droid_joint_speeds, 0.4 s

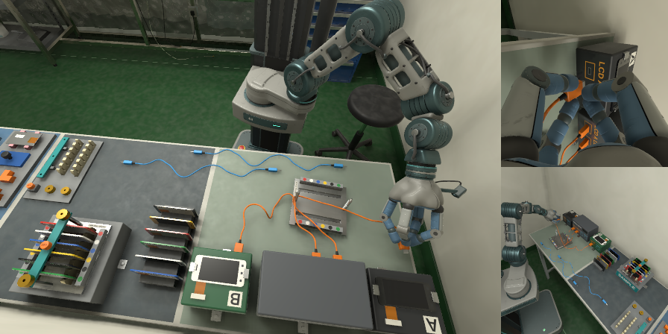R joints -73 12 27 100 34 12 71, 532 524 89, 73 17 -66, 62 -58 54, 15, tips 0 -24 156, 8 0 150, 0 10 150, -24 0 157. Torso joints 518. Base. Camera 822 217 689, -51 -18 -84, -34 94 0

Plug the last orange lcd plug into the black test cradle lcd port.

[0.03, -0.02, 0.10, -0.12, 0.01, 0.03, 0.00, 0.98, 0.000, -0.025, 0.015, 0.030, 0.000, 0.023, 0.000, 0.032, 0.022, -0.031, 0.000, 0.025, 0.000, 0.000, 0.000, 0.000]
